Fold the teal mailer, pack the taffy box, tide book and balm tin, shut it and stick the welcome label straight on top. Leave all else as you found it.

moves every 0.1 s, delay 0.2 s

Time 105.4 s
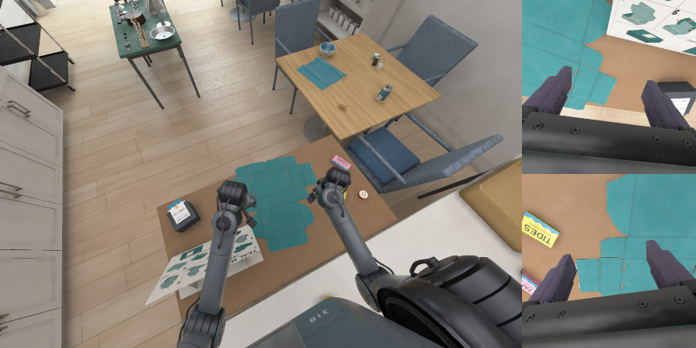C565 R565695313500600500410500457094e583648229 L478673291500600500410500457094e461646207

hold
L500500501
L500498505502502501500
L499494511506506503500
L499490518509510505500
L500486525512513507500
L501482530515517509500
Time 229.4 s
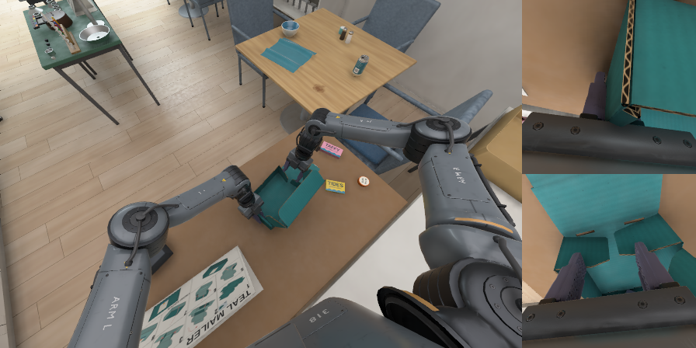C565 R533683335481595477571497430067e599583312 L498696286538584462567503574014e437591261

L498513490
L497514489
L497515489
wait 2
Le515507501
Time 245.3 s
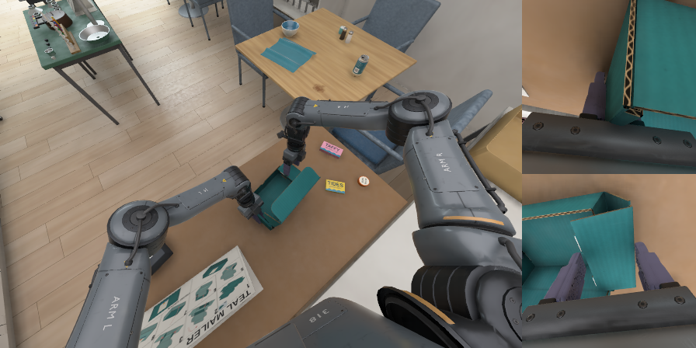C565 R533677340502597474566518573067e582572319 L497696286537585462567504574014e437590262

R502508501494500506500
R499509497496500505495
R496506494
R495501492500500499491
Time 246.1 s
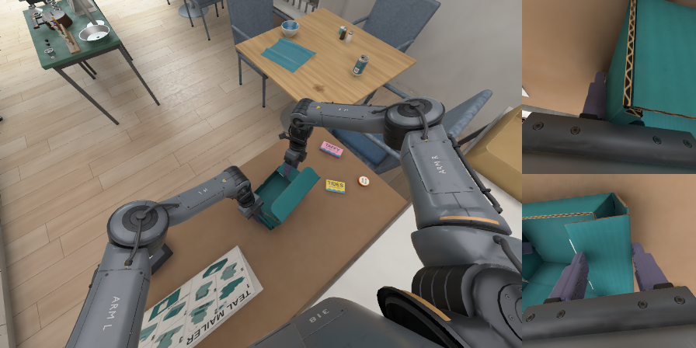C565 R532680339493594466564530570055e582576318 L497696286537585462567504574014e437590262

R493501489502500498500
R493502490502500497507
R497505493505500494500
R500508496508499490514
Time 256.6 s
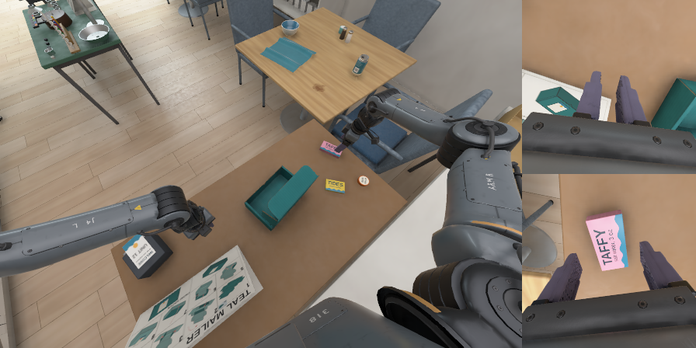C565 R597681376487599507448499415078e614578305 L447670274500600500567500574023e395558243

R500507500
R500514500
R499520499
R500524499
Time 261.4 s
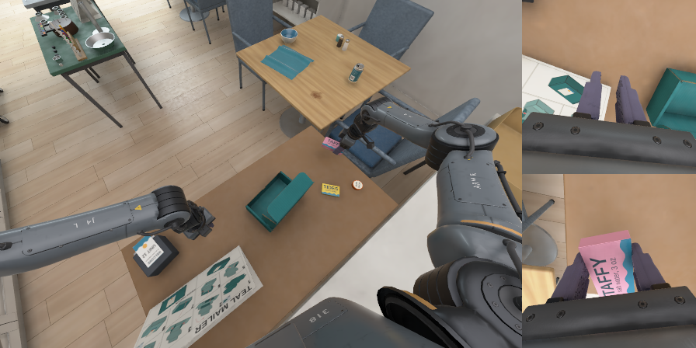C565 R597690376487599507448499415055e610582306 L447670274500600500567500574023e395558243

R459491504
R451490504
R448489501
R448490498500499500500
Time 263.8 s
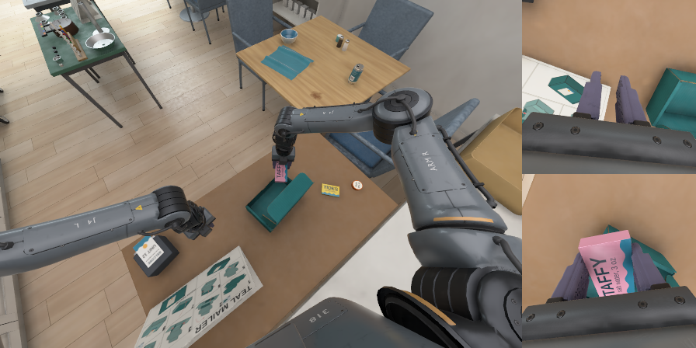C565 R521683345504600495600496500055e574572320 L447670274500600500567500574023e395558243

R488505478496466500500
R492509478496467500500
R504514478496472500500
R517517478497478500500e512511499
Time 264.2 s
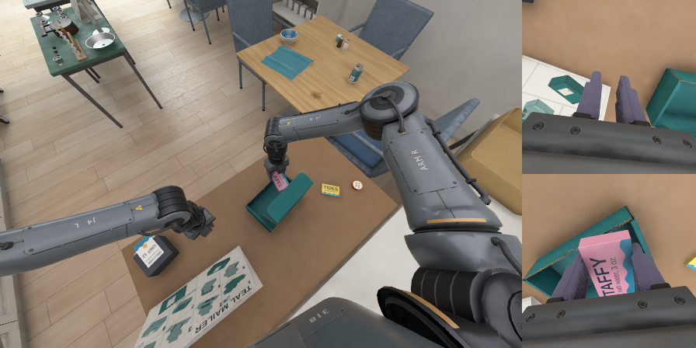C565 R516684334508599492586497551055e566569321 L447670274500600500567500574023e395558243

R521514481498488501500e521511499
R517509485e518506499 L501500500
R509505492
hold
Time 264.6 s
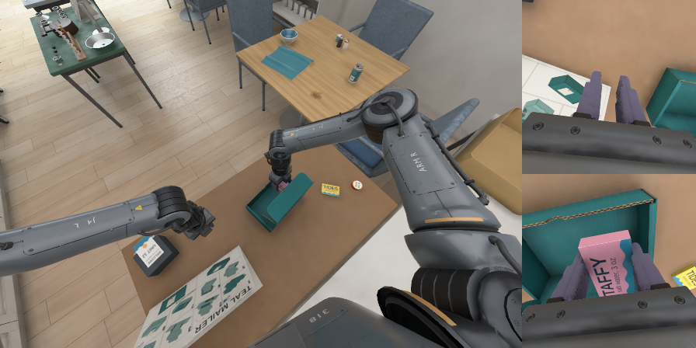C565 R522691325510599490569500572055e568572320 L447670274500600500567500574023e395558243

hold
hold
R500506499
R500515499
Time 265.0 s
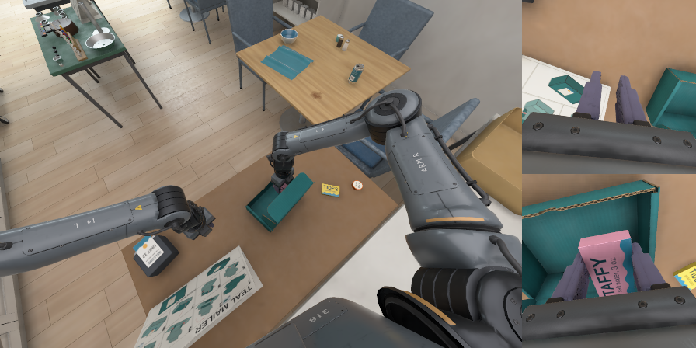C565 R523691324510599490569500572055e571573320 L447670274500600500567500574023e395558243

R500523500
R500527500
R500529500e494524496
R500528500e495526495
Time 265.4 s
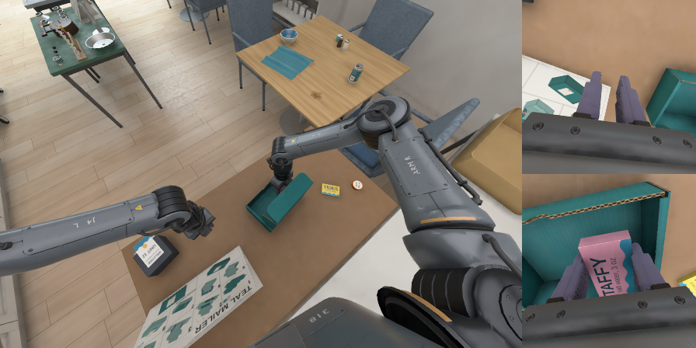C565 R523699324510599490570500572055e569577320 L447670274500600500567500574023e395558243

R500522500e497521495
R500515501e499515496
R500509501e500511497
R500506500500501500510e502509497
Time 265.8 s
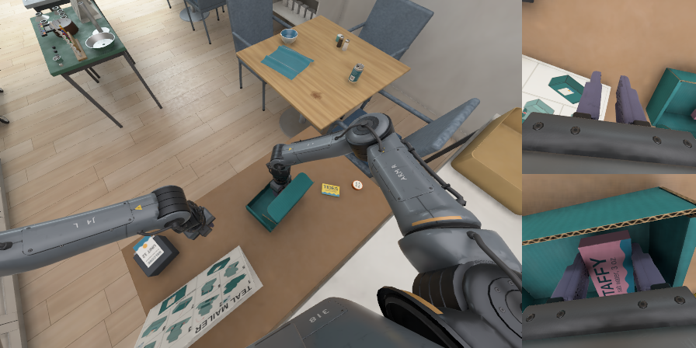C565 R523710324510599490570500572055e566587318 L447670274500600500567500574023e395558243

R500503500500501500509
hold
hold
hold
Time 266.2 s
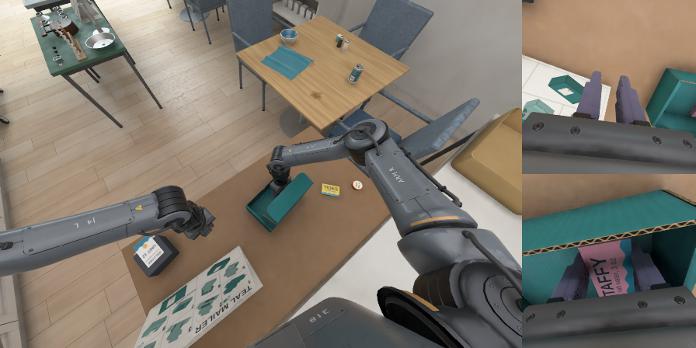C565 R523713324510599490570500571062e567591316 L447670274500600500567500574023e395558243

hold
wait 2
R500483500
R500467500
R500461502
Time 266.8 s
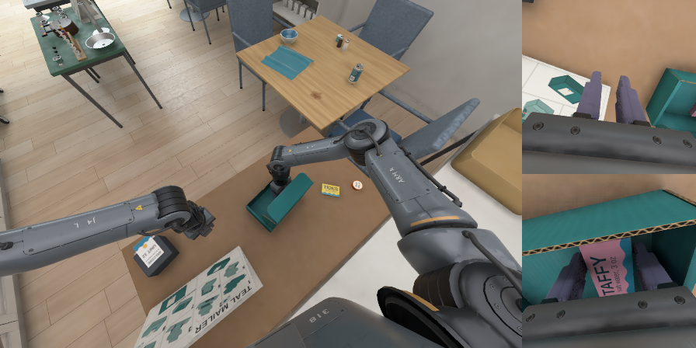C565 R524712324510599490570500571064e567591316 L447670274500600500567500574023e395558243

R498463502
R488465511
R481469522
R494475528
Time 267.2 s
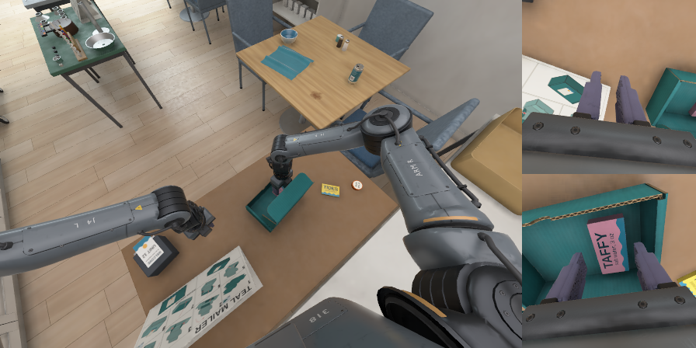C565 R522695325510599490570500571064e572582319 L447670274500600500567500574023e395558243

R517482528
R535491528
R540497527500499500516
R544500523501495500500e525492498
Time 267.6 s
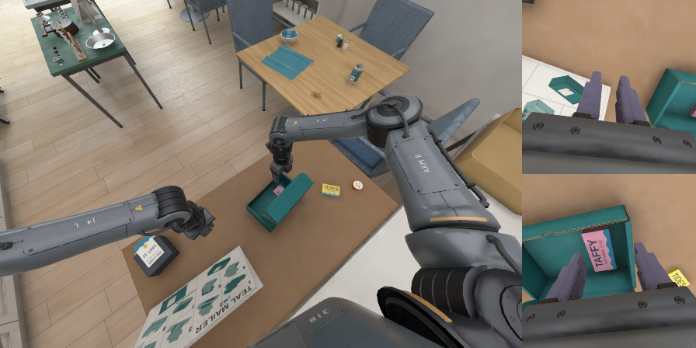C565 R524685337510599490570500571064e572575320 L447670274500600500567500574023e395558243

R547500518501492500500e528491496
R549500510500489500500e531492494
R550501503500486500500e533491492
R549503494500485500500e539498488
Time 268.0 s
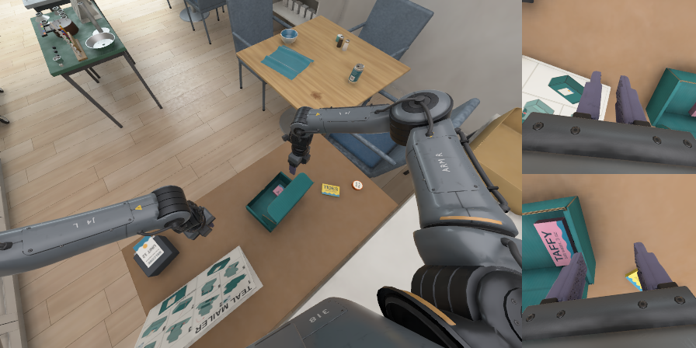C565 R544685346511599491564500577065e583572319 L447670274500600500567500574023e395558243

R548505487500485500500e545505482
R545508480500485500500e546508478
R542511475501485500500e541504478
R538514470500485500500e537505477
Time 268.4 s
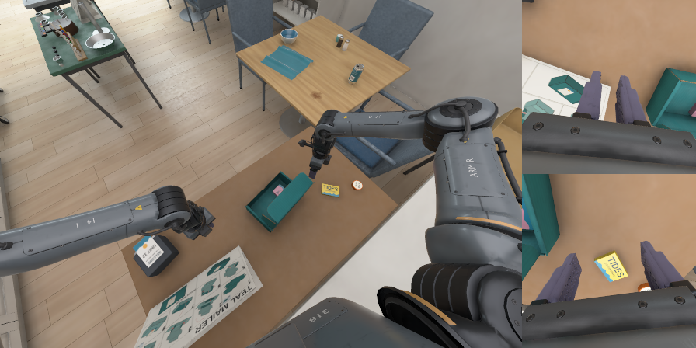C565 R566686343512599494544500590080e601572313 L447670274500600500567500574023e395558243

R533516470500486500500e532507477
R524517478500490499500
R513515487500495499500
R505509495500498500500
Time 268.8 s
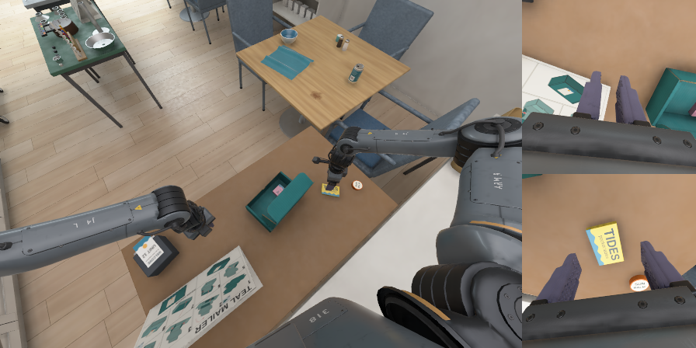C565 R582693330513599497523500597080e617574303 L447670274500600500567500574023e395558243

hold
hold
hold
R500506500
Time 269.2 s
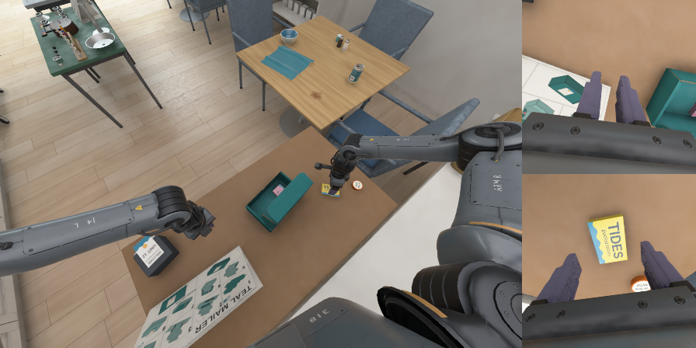C565 R584696328514599497520500598080e619576301 L447670274500600500567500574023e395558243

R500513500
R500520499500501500500
R500524499
R500526500
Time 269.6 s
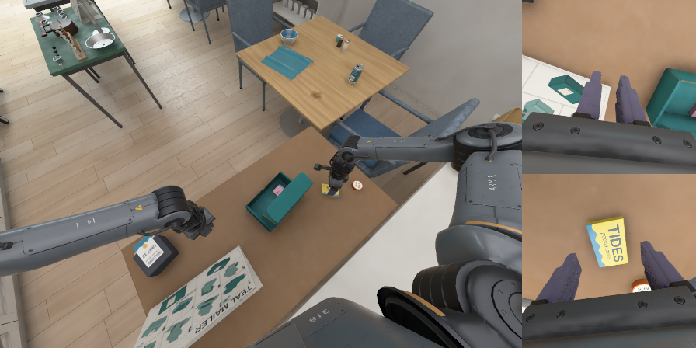C565 R584700328514599497520500598080e618577302 L447670274500600500567500574023e395558243

R499525500
R499519500
R500513500
R500507500
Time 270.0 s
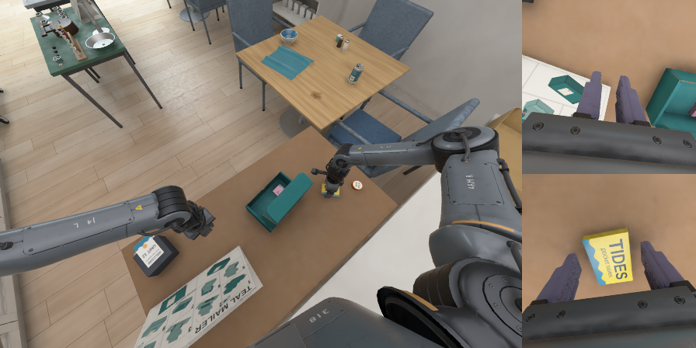C565 R584711328514599497521500598080e613583305 L447670274500600500567500574023e395558243

R500502500
hold
R500499500500500500472
hold
R500500500
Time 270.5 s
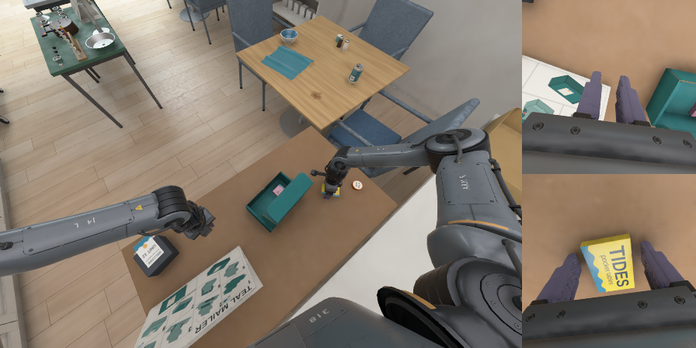C565 R584714328514599497521500598080e611585305 L447670274500600500567500574023e395558243

hold
hold
hold
hold
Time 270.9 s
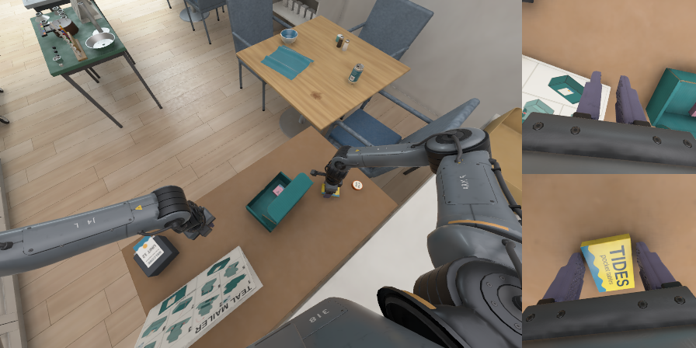C565 R584714328514599497521500598062e611585305 L447670274500600500567500574023e395558243

hold
R500500500500500500494
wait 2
R497489503
R492478506500501500500
R482474514500503500500
R471475522500505500500
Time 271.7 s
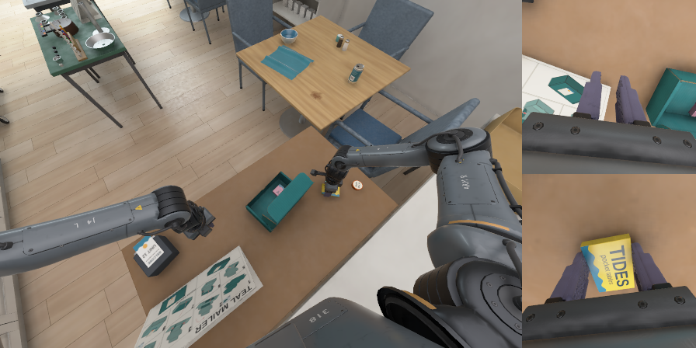C565 R584712328514599497521500598057e612584305 L447670274500600500567500574023e395558243

R464479527500507500500
R463484528500507500500e468497518
R463487528499506500500
R461487529500507500500
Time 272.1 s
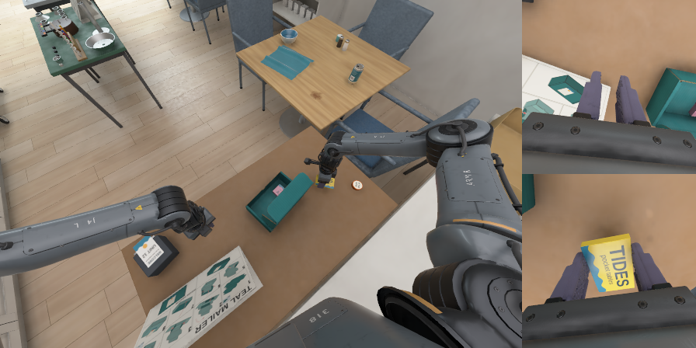C565 R572701337513599497528500596057e607581309 L447670274500600500567500574023e395558243

R461487528500507500500
R460487525500506500500
R458487518501506500500
R455488509501507500500
